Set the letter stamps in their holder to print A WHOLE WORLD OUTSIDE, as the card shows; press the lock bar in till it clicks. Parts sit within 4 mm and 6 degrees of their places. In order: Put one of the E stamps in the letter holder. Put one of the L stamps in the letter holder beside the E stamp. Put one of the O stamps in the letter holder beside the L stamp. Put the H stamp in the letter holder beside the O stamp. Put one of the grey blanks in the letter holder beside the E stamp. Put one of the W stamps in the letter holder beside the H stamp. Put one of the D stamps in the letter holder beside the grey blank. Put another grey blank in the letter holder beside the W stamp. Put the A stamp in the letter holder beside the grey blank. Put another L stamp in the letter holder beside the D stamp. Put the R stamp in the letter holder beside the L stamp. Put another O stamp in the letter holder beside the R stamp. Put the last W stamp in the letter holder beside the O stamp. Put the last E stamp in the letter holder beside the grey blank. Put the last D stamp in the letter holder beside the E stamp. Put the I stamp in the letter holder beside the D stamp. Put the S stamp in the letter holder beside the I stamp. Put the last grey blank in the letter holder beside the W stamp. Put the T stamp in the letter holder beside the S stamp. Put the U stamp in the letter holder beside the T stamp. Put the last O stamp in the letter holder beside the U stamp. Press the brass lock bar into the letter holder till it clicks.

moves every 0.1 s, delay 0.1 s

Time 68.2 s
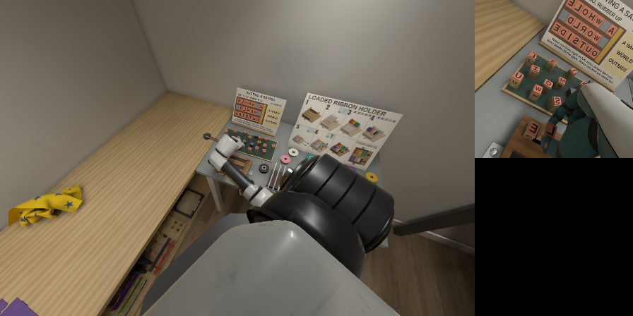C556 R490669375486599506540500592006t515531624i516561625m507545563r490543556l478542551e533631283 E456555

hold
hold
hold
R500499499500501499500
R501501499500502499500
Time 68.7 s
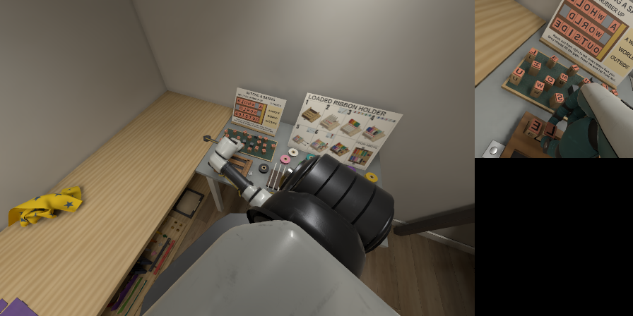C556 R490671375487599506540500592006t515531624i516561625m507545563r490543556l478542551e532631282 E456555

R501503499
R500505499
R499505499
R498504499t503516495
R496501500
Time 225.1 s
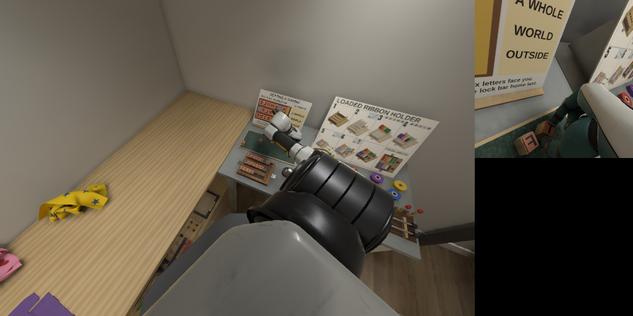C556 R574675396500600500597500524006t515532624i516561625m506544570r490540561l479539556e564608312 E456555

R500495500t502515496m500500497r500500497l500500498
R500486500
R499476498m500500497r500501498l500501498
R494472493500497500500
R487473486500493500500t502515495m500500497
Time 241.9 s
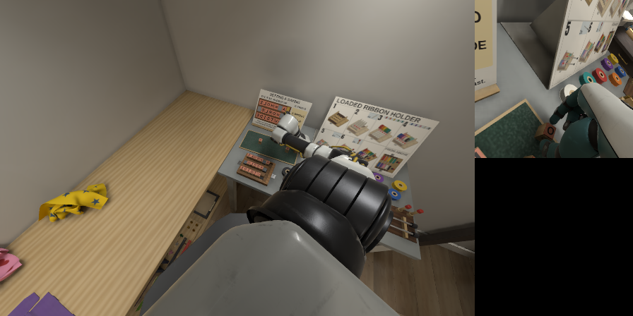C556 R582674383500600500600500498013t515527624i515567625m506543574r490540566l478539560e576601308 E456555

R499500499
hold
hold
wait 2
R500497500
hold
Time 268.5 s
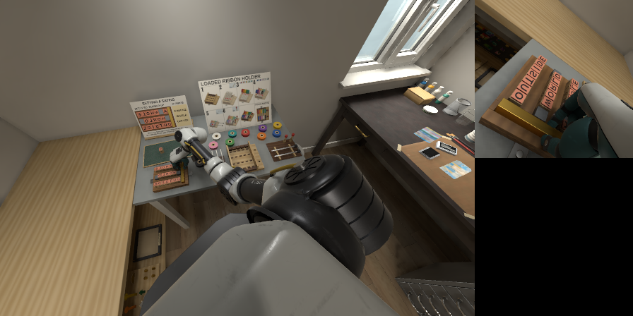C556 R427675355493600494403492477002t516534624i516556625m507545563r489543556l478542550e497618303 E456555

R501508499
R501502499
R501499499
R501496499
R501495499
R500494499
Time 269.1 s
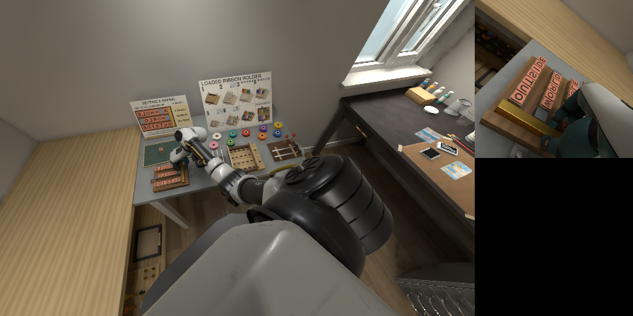C556 R428675353494600493403493478002t516534624i516556625m507545563r489543556l478542550e499619301 E456555

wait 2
R500496500t502522492i504477490
Rt500508498i501492497
Rt500499500i500501500
R500496499t500497500i499503500
R500496499t500495500i499504500
Rt500492500i499508499m500498503r500498504l501498504
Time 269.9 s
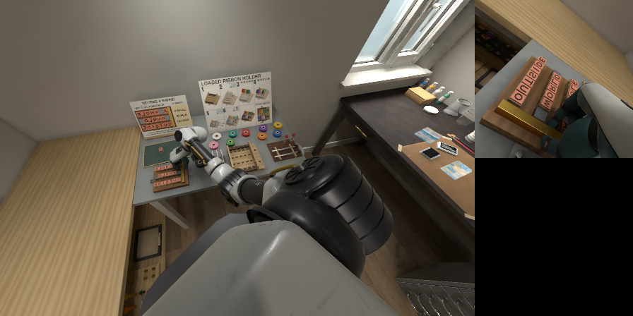C556 R428674354494600493403493478006t516532624i516559626m507545563r489543556l478542550e499619301 E456555

Rt500496500m500499503r500499504l501497504
Ri500505500m500499507r500498507l500499504
Rm500500505r500500504l500499502
Rm500500503r500500504l500500502
R500496499i500499500m499500502r500500502
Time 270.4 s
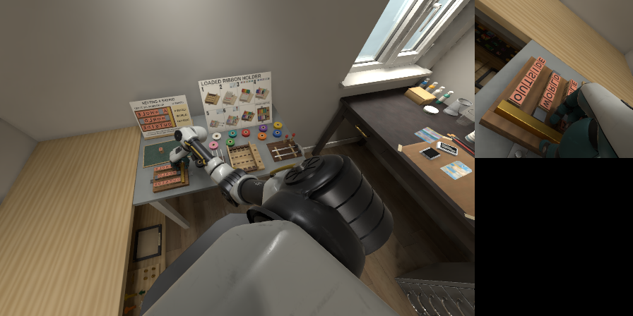C556 R428674354494600493403493478014t516526624i515568625m507543569r490541562l478540555e499619301 E456555

R499487499501500496500m499500502r500500502l501500502
R499476499502500493500r500500502
R498469498502500494500m500500502l501500502
R499468498m500500502r500499501l500500502
R500468498m500500502
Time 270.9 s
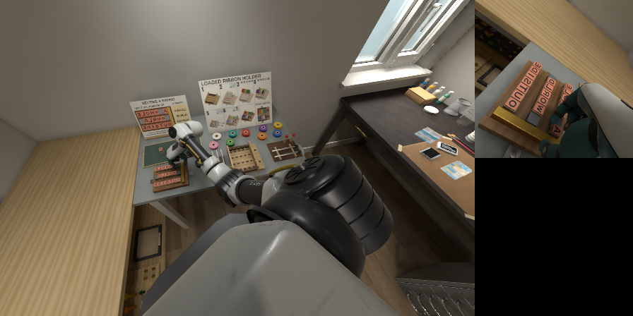C556 R428666354501600495403500478014t516526624i515567625m506543572r490541565l479539558e496618300 E456555

R501468499
R500469499
R500473499
R500483499
R500493499
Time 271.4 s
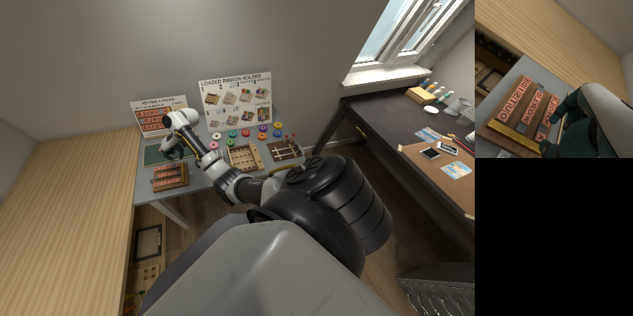C556 R428652354501600495403500478014t516526624i515567625m506543573r490540566l478539559e495617301 E456555

hold
hold
hold
hold
hold
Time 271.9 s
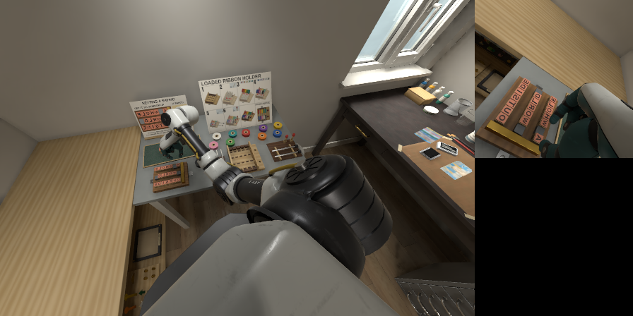C556 R428649354501600495403500477014t516526624i515567625m506543573r490540566l478539559e495616301 E456555

hold
hold
hold
hold
hold
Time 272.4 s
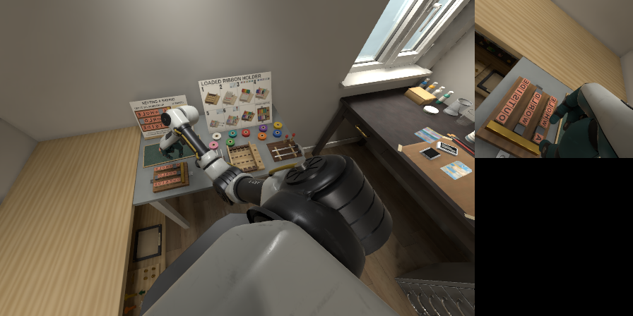C556 R428649354501600495403500477014t516526624i515567625m506543573r490540566l478539559e495616301 E456555

done
